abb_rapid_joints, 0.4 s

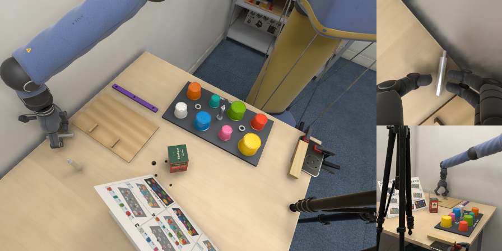R joints 50 71 -75 28 -59 10 -146, 485 -1149 19, 4 -15 -99, -96 -27 0, 28, tips 0 -26 159, 15 25 160, -15 25 161. Torso joints 775. Base. Camera 831 -669 783, -49 4 -87, -4 100 7
MoveAbsJ [49.5,71.2,-75.4,27.5,-59.0,10.0,-146.2], vmax, fine, tool0;
g_MoveTo 28.2;
Set_thumb [0.0,-26.0,158.9];
Set_index [15.2,24.7,160.4];
Set_middle [-15.2,24.7,160.7];
Set_torso [775.2];
Set_base [0.0,0.0,0.0];

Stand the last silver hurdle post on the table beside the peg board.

MoveAbsJ [48.8,71.8,-74.9,29.1,-58.8,9.7,-145.3], vmax, fine, tool0;
g_MoveTo 28.3;
Set_thumb [0.0,-26.2,159.0];
Set_index [15.2,23.9,160.2];
Set_middle [-15.2,23.9,160.6];
Set_base [0.1,0.0,0.0];
